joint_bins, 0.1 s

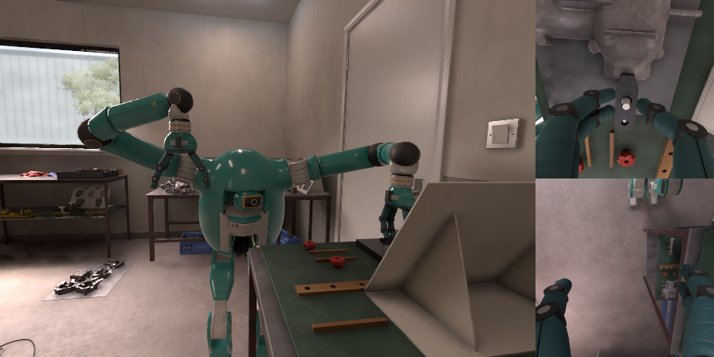R joints 129 81 -63 121 124 -105 -15, 369 -199 1083, 0 0 -100, 0 100 0, 126, tips 0 -75 146, 12 74 147, -12 74 147. L joints 109 96 -80 97 -74 88 27, 494 407 944, 0 -4 -100, 100 1 0, 24, tips 0 23 145, 12 -19 147, -12 -19 146. Torso joints 396. Base. Camera 1124 -63 1178, -98 15 -10, 15 99 2

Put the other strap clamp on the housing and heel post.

128 128 128 128 128 128 128 255 128 128 128 128 128 128 128 128 128 131 126 130 130 129 131 145 63 128 129 128 128 127 128 128 128 128 128 128 128 128
